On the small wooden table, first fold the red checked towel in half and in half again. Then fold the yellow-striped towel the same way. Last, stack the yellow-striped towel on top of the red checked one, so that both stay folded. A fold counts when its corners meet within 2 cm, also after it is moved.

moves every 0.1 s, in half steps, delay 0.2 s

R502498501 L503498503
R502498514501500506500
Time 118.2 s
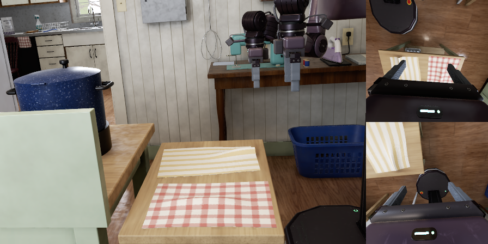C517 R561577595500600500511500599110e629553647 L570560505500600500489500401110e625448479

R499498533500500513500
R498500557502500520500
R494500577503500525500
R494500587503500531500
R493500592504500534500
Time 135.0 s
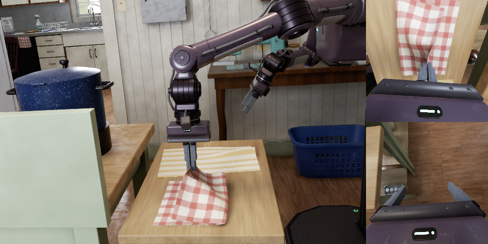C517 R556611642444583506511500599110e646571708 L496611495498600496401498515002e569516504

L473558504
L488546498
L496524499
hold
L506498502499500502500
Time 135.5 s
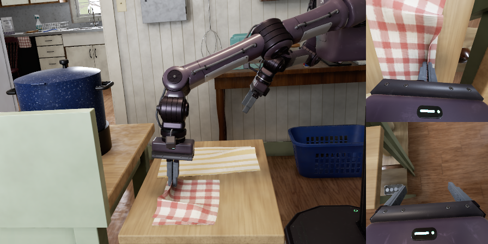C517 R556612642444583506511500599110e646571708 L485624498490599497402491515002e561530523

hold
hold
hold
hold
L526486493500498497500e508480465
L548474488499498492500e519456431
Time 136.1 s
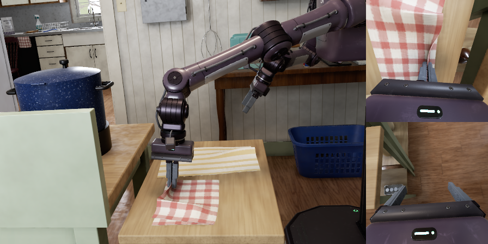C517 R556611642444583506511500599110e646571708 L485624499490599497402490515002e561532525

L568456483500498487500e530448414
L580450480500498484500
L559446481499498489500
L523452488499498494500
L465478502501498506500
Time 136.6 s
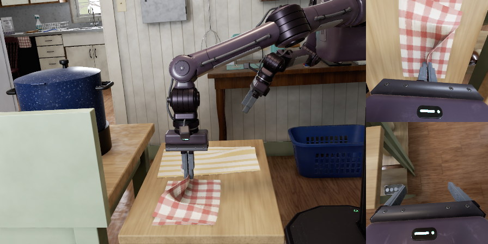C517 R556611642444583506511500599110e646571708 L499615494499600496401499513002e568521506

L419510517502498517500
L424540524500500516500e453554603
L450554524500500513500e469562590
L472550519e488556562
L488538511e498540534
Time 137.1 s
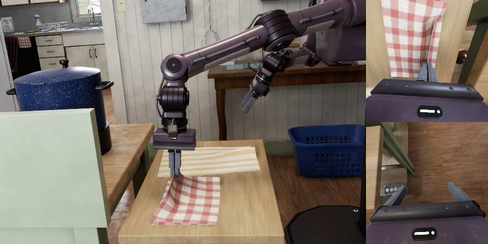C517 R556612642444583506511500599110e646571708 L486617496492600497401492512002e562524518

L499520507
L502506504
hold
hold
hold
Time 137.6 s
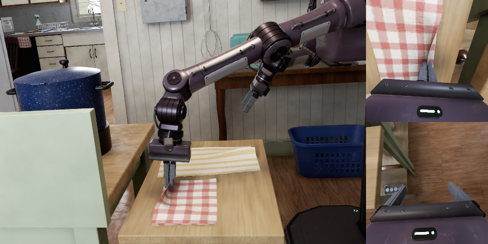C517 R556611642444583506511500599110e646571708 L482624498489599497401490512002e561533526

hold
L509496502
L512496502
hold
hold
L505496504
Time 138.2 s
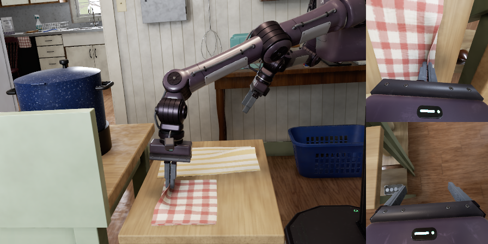C517 R556611642444583506511500599110e646571708 L483624498489599497401490512002e561532525

hold
L503496503500500500538
L503494503
L502494501e500496500
L497494500
L493492502
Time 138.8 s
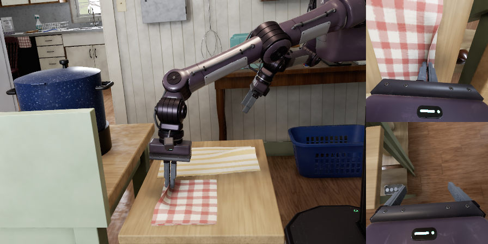C517 R556611642444583506511500599110e646571708 L483624498490599497401490512010e561532526

L491490505
L493484505500498500500e497496503
L499472504500492500500e494484501
L505460504502486501500
L508452512503480500500
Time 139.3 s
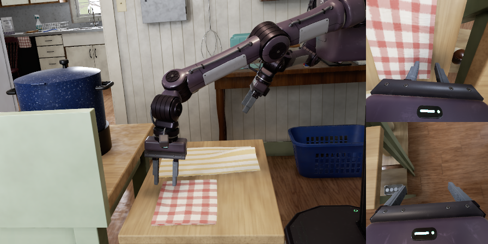C517 R556612642444583506511500599110e646571708 L480621499490599497401490510040e561532527

L513454518503472497540
L517468521504468495500
L518482519505466497500
L514490514505466497500e499500507
L511494509504466495500e497502510
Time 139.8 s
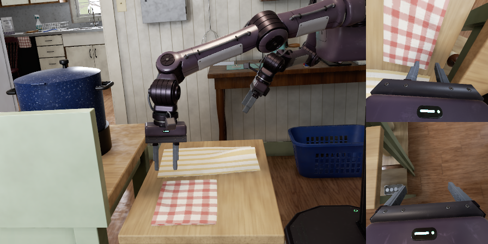C517 R556611642444583506511500599110e646571708 L481612502492600498401492486047e559525527

L511496509504466495500e497504510
L512496510505466497500e499502504
L512498510504464498500e500502503
L512498510504464498500e499504504
L512500510504466495500e497500503
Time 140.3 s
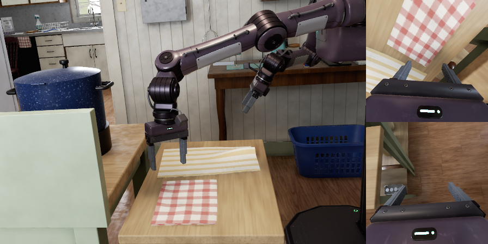C517 R556611642444583506511500599110e646571708 L483611505496600500411497454080e559525528

L512500510504466495500e500498500
L513498513505466497500
L511500512504466498500
L512500510504466498500e500502500
L514500511505466497500e501498496
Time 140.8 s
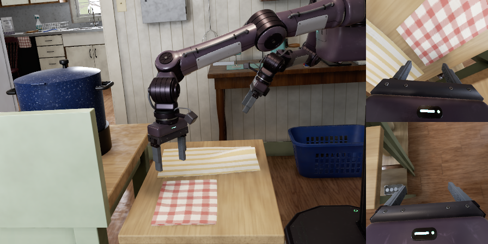C517 R556611642444583506511500599110e646571708 L485611507499600504431502428080e559524528

L512500510504466495500e499502502
L512502510504466495500e499510507
L511500512505464497500e499508504
L511500509504464498500e501502496
L511500509504466498500e501498493
